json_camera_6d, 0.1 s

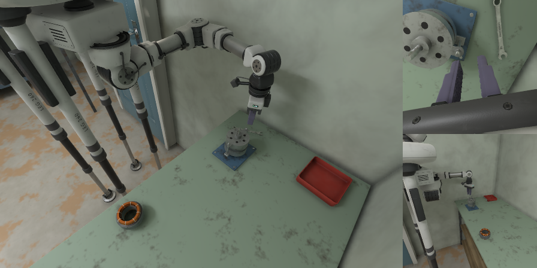R 190 -59 713, 0 67 74, 29 -71 64, 22. Base. Camera 624, 1 -68 -74
{"arm": {"position": [0.190, -0.059, 0.713], "rotation": [-0.957, -0.213, 0.195, 0.289, -0.711, 0.641], "gripper": 0.022}, "base": [0.000, 0.000, 0.000]}

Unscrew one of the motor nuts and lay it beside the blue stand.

{"arm": {"position": [0.179, -0.047, 0.706], "rotation": [-0.785, -0.456, 0.419, 0.620, -0.582, 0.527], "gripper": 0.022}, "base": [0.000, 0.000, 0.000]}
